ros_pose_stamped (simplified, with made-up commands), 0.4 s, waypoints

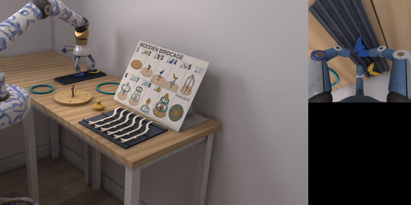R 613 260 838, -1 0 -100, 83 56 -1, 47, tips 0 -32 133, 28 16 133, -27 16 133. Base. Camera -319 -1447 1478, 60 70 -38, 78 -63 6
pose: {position: {x: 0.6133, y: 0.2600, z: 0.8382}, orientation: {x: -0.467, y: -0.884, z: 0.001, w: 0.004}}
gripper: {position: 0.0474}
thumb: {thumb_x: 0.0000, thumb_y: -0.0317, thumb_z: 0.1326}
index: {index_x: 0.0276, index_y: 0.0155, index_z: 0.1329}
middle: {middle_x: -0.0275, middle_y: 0.0159, middle_z: 0.1325}
base: {forward: 0.0000, left: 0.0000, turn_left: 0.000}

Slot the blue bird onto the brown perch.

pose: {position: {x: 0.6116, y: 0.2610, z: 0.8162}, orientation: {x: -0.465, y: -0.885, z: 0.001, w: 0.004}}
gripper: {position: 0.0475}
thumb: {thumb_x: 0.0000, thumb_y: -0.0311, thumb_z: 0.1331}
index: {index_x: 0.0273, index_y: 0.0158, index_z: 0.1324}
middle: {middle_x: -0.0269, middle_y: 0.0153, middle_z: 0.1320}
